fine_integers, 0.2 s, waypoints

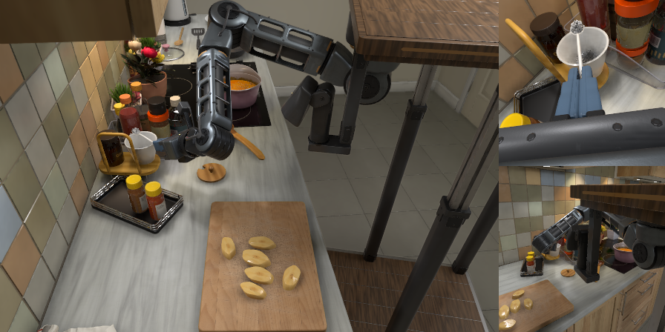R 837 211 1040, 81 -42 -42, -49 -87 -9, 4. Camera 461 970 1604, 14 -78 -62, -98 -17 0
83684,21063,103956,23836,-6968,15675,361

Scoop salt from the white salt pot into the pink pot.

83701,21025,104163,23838,-6967,15672,0
